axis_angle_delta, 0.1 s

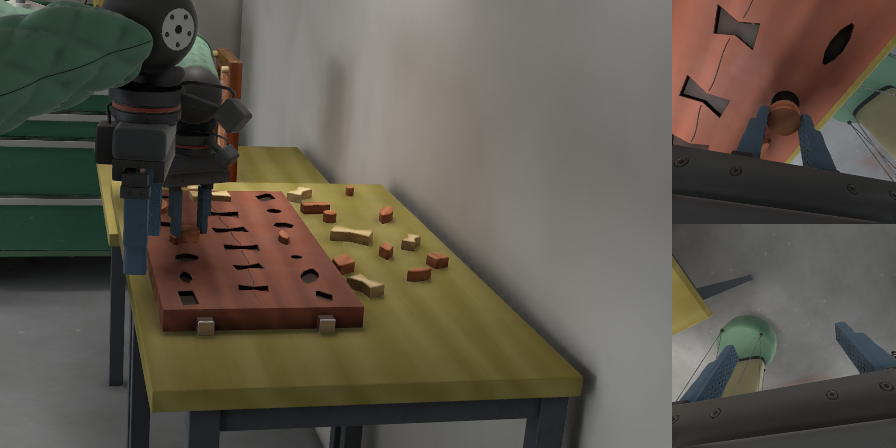R 493 -465 233, 0 0 -100, 0 -100 0, 110. L 494 185 50, 0 1 -100, -87 -50 0, 34. Base. Camera 604 -1499 568, 7 96 -28, 100 -5 8

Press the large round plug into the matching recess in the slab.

right position: 0.0 0.0 0.0; rotation: -0.98 -0.18 0.00 0.1
left position: -0.1 -0.1 0.0; rotation: -0.99 0.16 0.00 0.1; gripper: 2.4
base: 0.0 0.0 0.0
